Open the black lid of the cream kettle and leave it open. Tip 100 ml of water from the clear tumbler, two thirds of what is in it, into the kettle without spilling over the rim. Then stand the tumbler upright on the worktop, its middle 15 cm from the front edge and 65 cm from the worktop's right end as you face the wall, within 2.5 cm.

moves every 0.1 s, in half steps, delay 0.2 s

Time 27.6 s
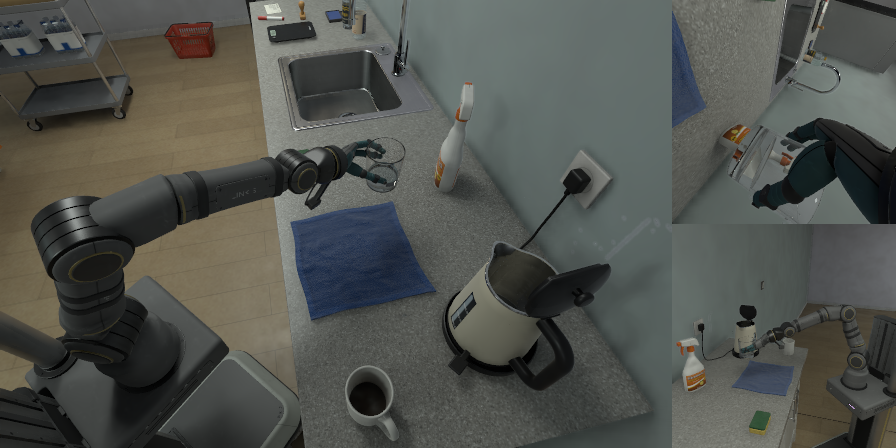C551 R520624390589545502499497600068t514501605i518581606m504582606e422581314

R412578581500468500500
R415586576500472500500
R422592570500474500500
R432594560500480502500
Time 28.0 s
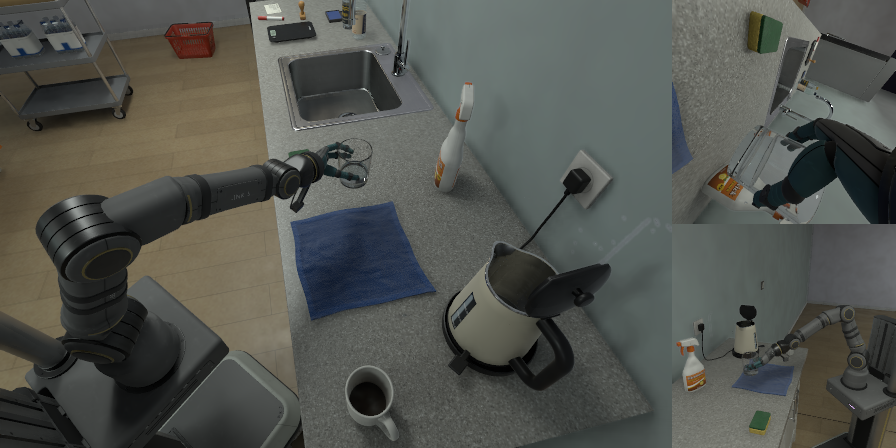C551 R505636404587545518481498598068t513501605i518581606m504582606e423582315

R445590550500486502500e533524534
R458580537
R472566524500496500500
R484550513t499533496m500490500
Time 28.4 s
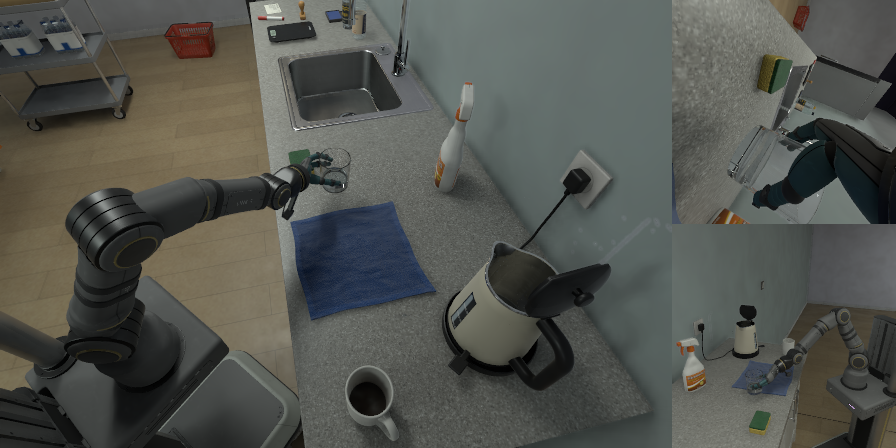C551 R495651414585545528470498595068t513501605i518581606m504583606e428585320

R491536508
R496524503
R498516502
R498510500
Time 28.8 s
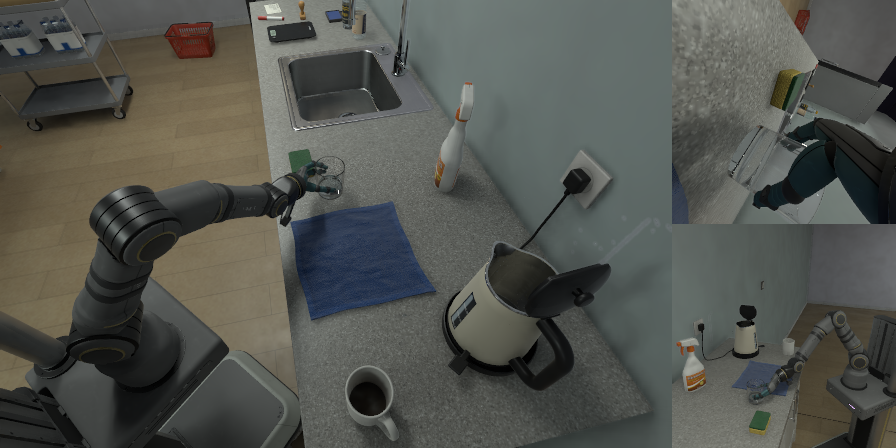C551 R492660417584545529469498595068t513501605i518581606m504583606e432588325

R500508500t499525499i499484502m500492501
R500506500t500508500i500495501m500497500
Rt500499500i500501500m500501500
R500500498t500499500m500501500
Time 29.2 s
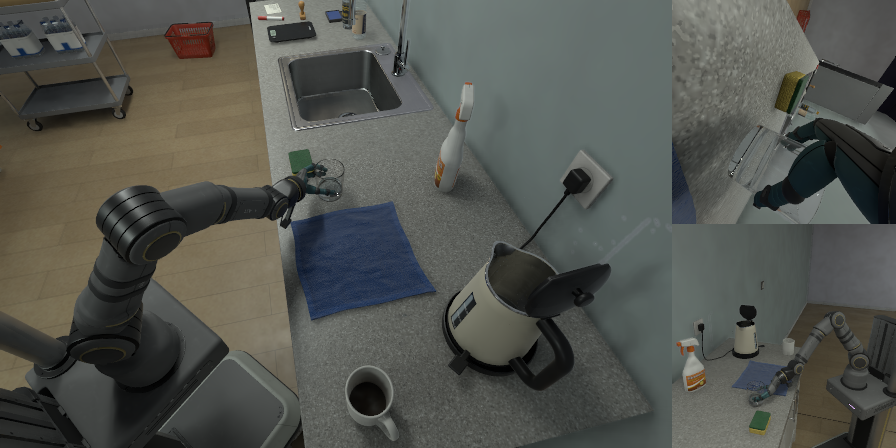C551 R492662417584545529469498595069t512501605i518582606m504583606e433589326

Rt500499501i500501500m500502500
Rt500499501i500501500m500503500
Rt500494499i500502499m500504500
R500500500t500492498i499504499
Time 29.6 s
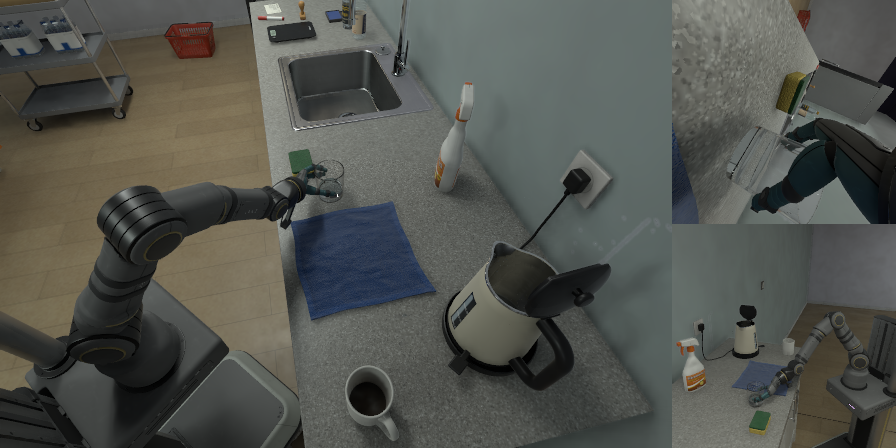C551 R491663417584545529469498595074t513498605i518584606m504585606e433589326

Ri499505498m499503499
hold
hold
hold
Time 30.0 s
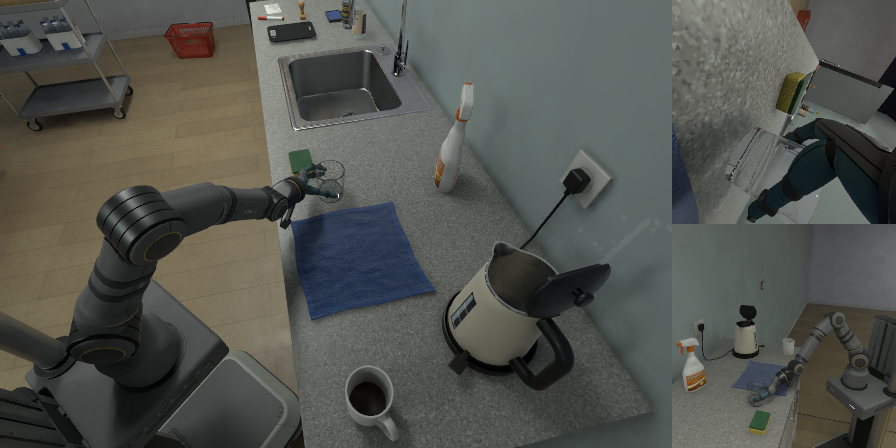C551 R491663417584545529469498595081t513491604i517586605m504589606e433589326

hold
hold
hold
hold
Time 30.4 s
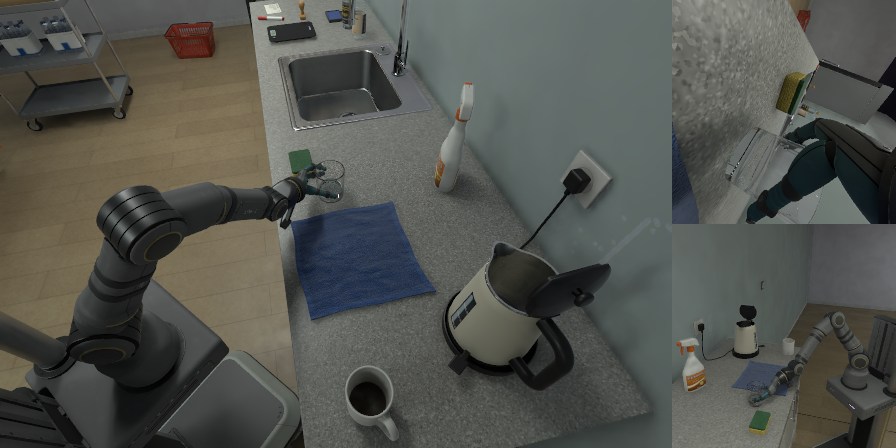C551 R491663417584545529469498595081t513490603i517586605m503589605e433589326

hold
hold
hold
hold
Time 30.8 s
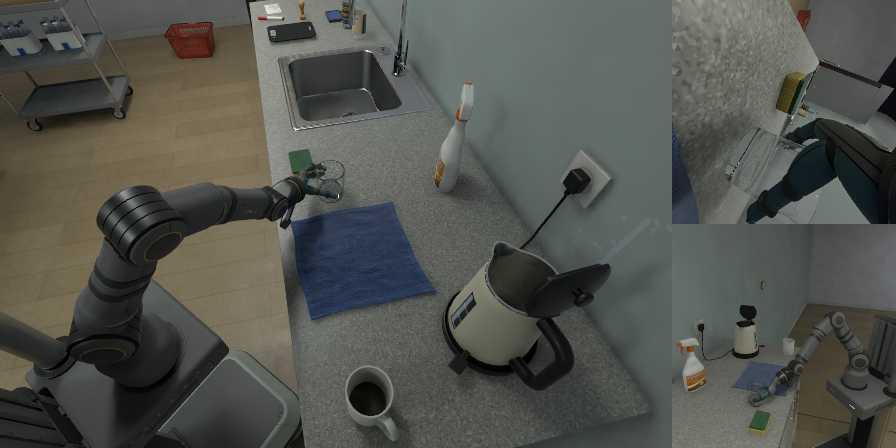C551 R491663417584545529469498595081t513490603i517586605m503589605e433589326

R502500498
hold
hold
hold
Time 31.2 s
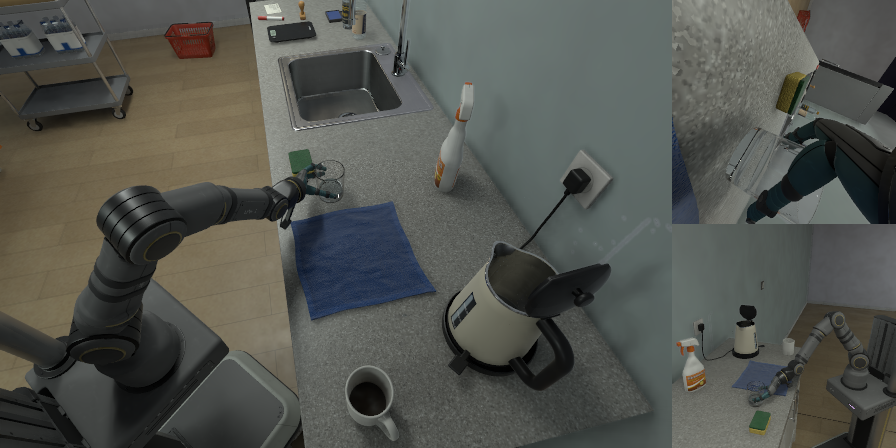C551 R491663417584545529469498595081t513490603i517586605m503589605e433589326

R491496498
R480490494
R465478489
R452466483
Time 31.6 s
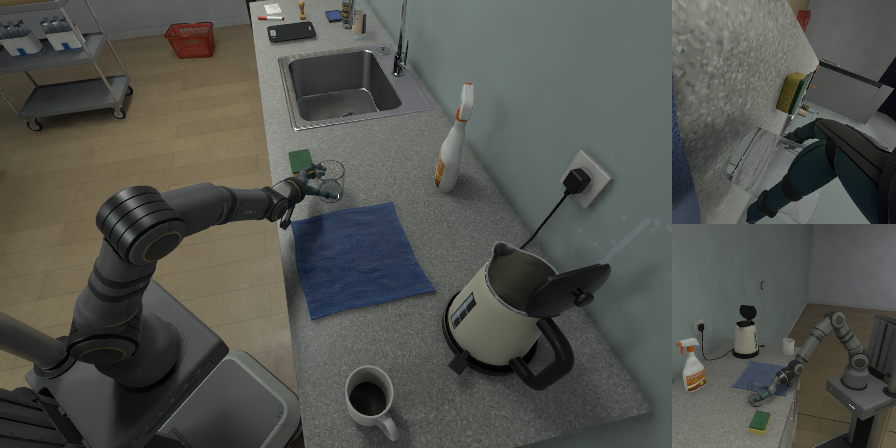C551 R491663416584545529469498595081t513490603i517586605m503589605e433589325

R443448481
R437434480
R441424479
R447424482
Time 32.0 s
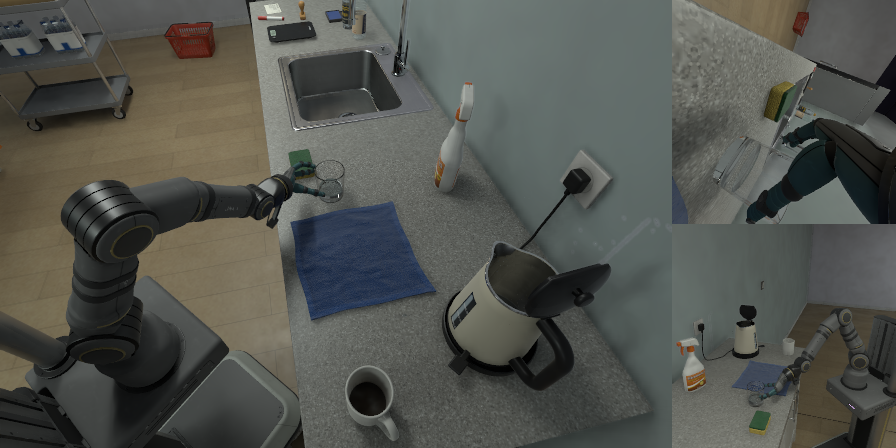C551 R483656414584545529469497595081t513490603i517586605m503589605e425584323

R463436487
R476452491
hold
hold
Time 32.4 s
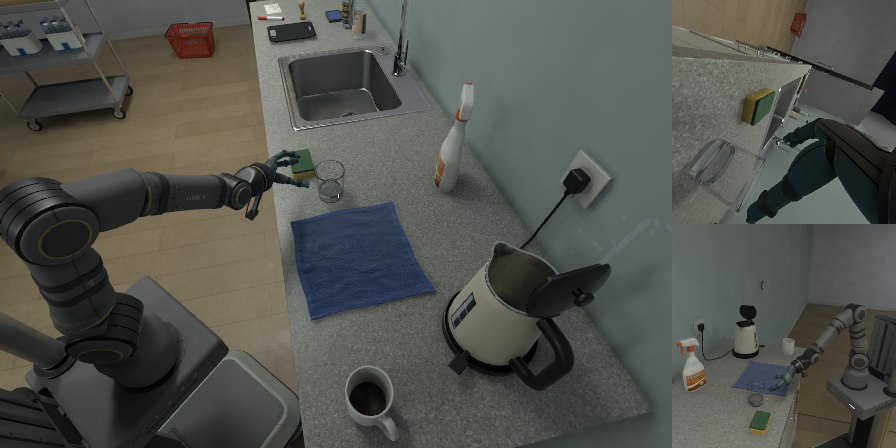C551 R475645411584545529469498595081t513490603i517586605m503589605e410578319

R500496500
hold
hold
hold
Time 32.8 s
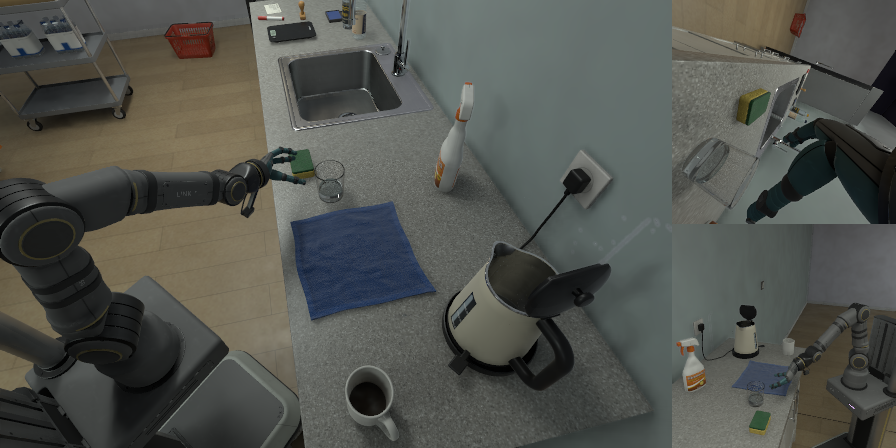C551 R474643410584545529469498595081t513490603i517586605m503589605e406577318

hold
hold
hold
hold
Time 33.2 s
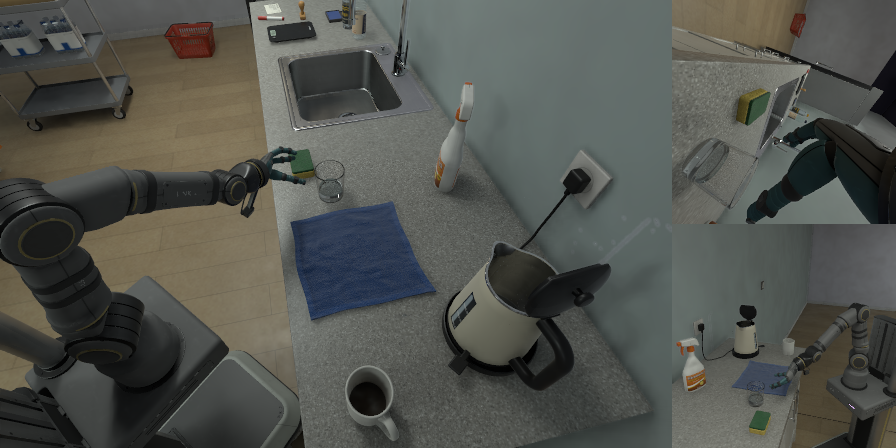C551 R474643410584545529469498595081t513490603i517586605m503589605e406577318

hold
hold
hold
hold
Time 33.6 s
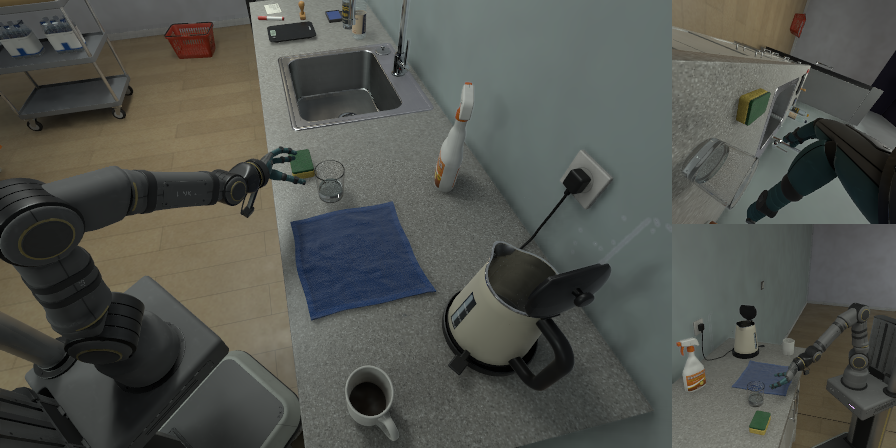C551 R474643410584545529469498595081t513490603i517586605m503589605e406577318

hold
hold
hold
hold
